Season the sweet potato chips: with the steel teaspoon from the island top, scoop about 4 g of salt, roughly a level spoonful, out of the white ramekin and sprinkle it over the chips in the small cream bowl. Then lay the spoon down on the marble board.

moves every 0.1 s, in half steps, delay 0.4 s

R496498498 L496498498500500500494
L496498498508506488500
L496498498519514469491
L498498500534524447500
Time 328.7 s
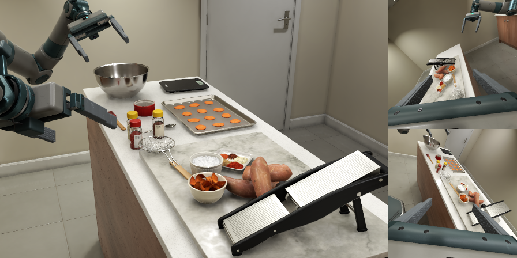C523 R445585445535558574593470479128e350590381 L433576584551535422415534460128e345613663

L498496500547532424494
L498498500559540410500
L496498498564544402493
L496498498566546398500
L496498498566546396494
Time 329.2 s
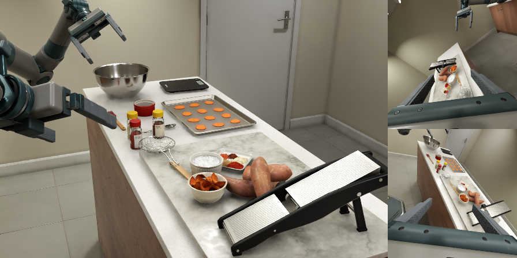C523 R445585445535558574593470479128e350590381 L433576584551535422425563479109e347615662

L496496498566548396500
L496496498566546398494
L496498500566546398500
L496498500566546398493
L498498498568546395500
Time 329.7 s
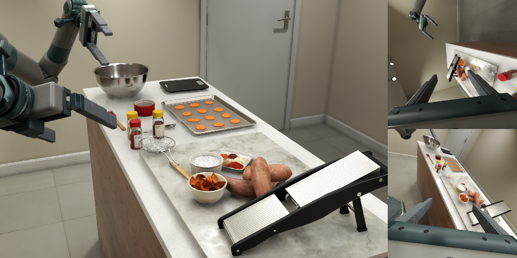C523 R445585445535558574593470479128e350590381 L433576584551535422495592538096e352621657

L498498498568546395494
L496498498566546396500
L496498500566546398493
L496498500563544404500
L498498498555538414500
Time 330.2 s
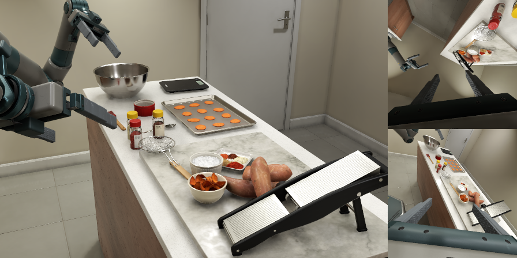C523 R445585445535558574593470479128e350590381 L433576584551535422571535562077e358625652

L500500502548534438500
L502506510545528466496
L507514522544524486500
L511524534542522494496
L518534541542520496500
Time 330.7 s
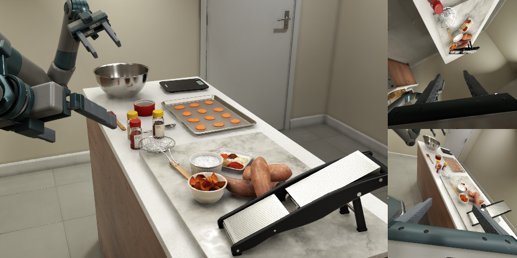C523 R445585445535558574593470479128e350590381 L433576584550536422583454532070e364628648

L524540549542520496495
L526548555542520496500e501440538
L528552559542520496496e486430547
L528554559542520496500e486430545
L528556559544520496496e495438534
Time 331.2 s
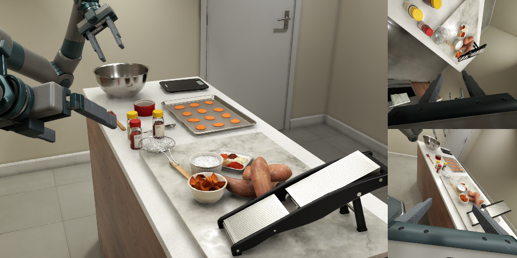C523 R445585445535558574593470479128e350590380 L436582592540558429582443500057e368615656

L528556557544520496500e497440530
L528558557544520496495e495436530
L528560555544520496500e499442524
L528560555542520496496e507452516
L528560553542520494500e506460512
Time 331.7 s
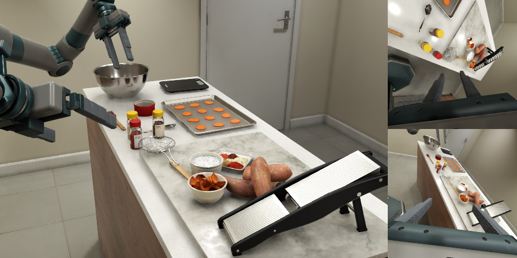C523 R445585445535558574593470479128e350590380 L443595605531578445578447468049e366602664

L528562551544520494495e508464510
L526564549544520494500
L526566545544520496496
L526568543542520496500
L523570539542520496500
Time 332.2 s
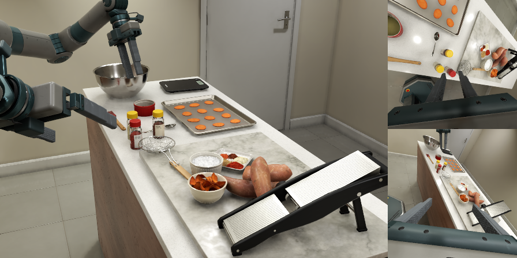C523 R445585445535558574593470479128e350590380 L450609618526591468569460440035e366591668

L523572535540520495500
L521574531540518495500
L519574525534516495500
L517574519530514497500
L512570512522510497500
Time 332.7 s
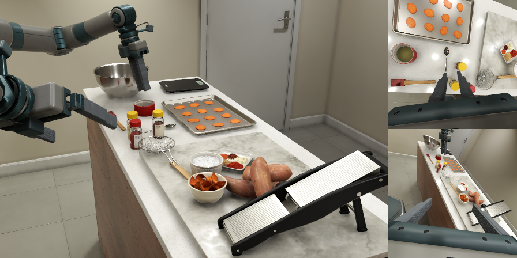C523 R445585445535558574593470479128e350590380 L457626627524597495557482420031e368585669

L510562506516508497500
L506548500
L502534498
L498520498
L498508498e508486500
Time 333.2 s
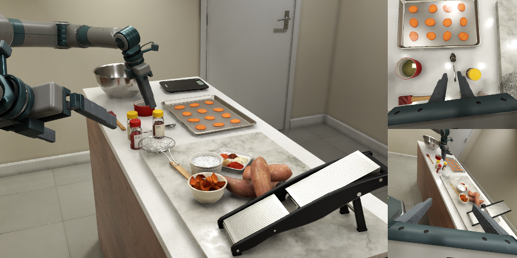C523 R445585445535558574593470479128e350590380 L461643631526595514549499413031e372580669

hold
hold
hold
hold
hold
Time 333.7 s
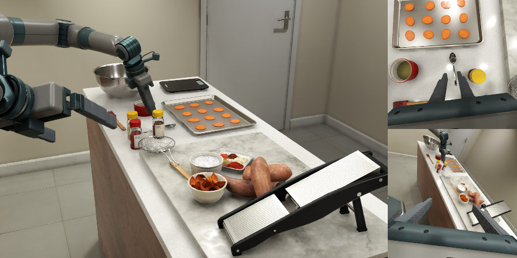C523 R445585445535558574593470479128e350590380 L462648631527595515548500412031e373578669

hold
hold
L494494498
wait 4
Le504510496
L496496500e502530492
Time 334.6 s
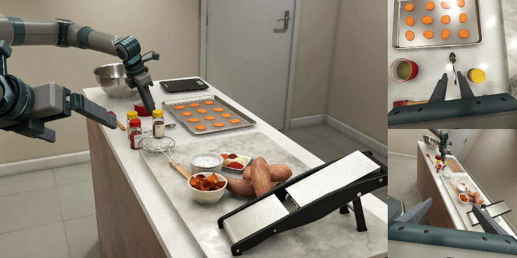C523 R445585445535558574593470479128e350590380 L461647631527595514548500412031e372578669

Le496548490
Le497556486
Le499562482
Le499568478
Le501572474
Le501574470
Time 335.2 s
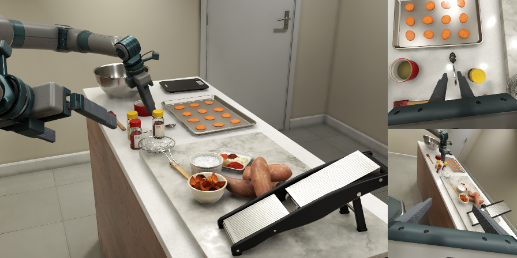C523 R445585445535558574593470479128e350590380 L461647631527595514548500412031e371586668

Le503574466
Le507568464
hold
hold
L496498500502500500500
